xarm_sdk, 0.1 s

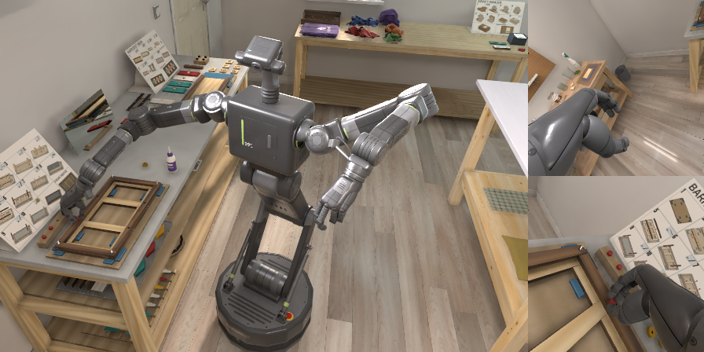R 531 -533 54, -2 -2 -100, 76 -64 0, 6, tips 15 35 124, 24 55 125, 6 56 126, -10 43 56, -22 42 51. L 332 395 362, 0 0 -100, -95 30 0, 46, tips 15 -16 124, 24 -77 125, 6 -77 125, -10 -40 66, -22 -39 60. Base. Camera 1093 636 1119, -68 -40 -62, -52 85 1
right.set_servo_cartesian([531.4, -533.4, 54.4, 179.9, 1.6, 49.9])
right.set_gripper_position(51)
right.move_thumb(15.2, 34.5, 124.2)
right.move_index(23.8, 54.7, 124.9)
right.move_middle(5.8, 55.9, 125.6)
right.move_ring(-10.5, 42.9, 55.8)
right.move_little(-21.9, 41.9, 50.7)
left.set_servo_cartesian([331.6, 394.9, 362.0, -180.0, -0.3, -107.4])
left.set_gripper_position(406)
left.move_thumb(14.8, -16.1, 124.2)
left.move_index(23.7, -76.9, 125.2)
left.move_middle(5.7, -77.0, 124.8)
left.move_ring(-10.2, -39.9, 65.7)
left.move_little(-21.6, -38.9, 59.8)
base.move(0.0, 0.0, 0.0)

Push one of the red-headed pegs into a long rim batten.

right.set_servo_cartesian([531.8, -533.9, 54.1, 180.0, 1.6, 49.9])
right.set_gripper_position(0)
right.move_thumb(14.6, 46.7, 120.3)
right.move_index(22.7, 50.2, 123.3)
right.move_middle(5.5, 48.7, 122.1)
right.move_ring(-10.7, 43.2, 55.6)
right.move_little(-21.3, 41.2, 50.8)
left.set_servo_cartesian([331.8, 394.7, 361.9, -180.1, -0.3, -107.4])
left.set_gripper_position(407)
left.move_thumb(14.9, -16.4, 124.2)
left.move_index(23.7, -76.2, 125.1)
left.move_middle(5.8, -76.9, 124.9)
left.move_ring(-10.4, -40.1, 65.8)
left.move_little(-21.3, -39.1, 59.1)
base.move(0.0, 0.2, 0.0)
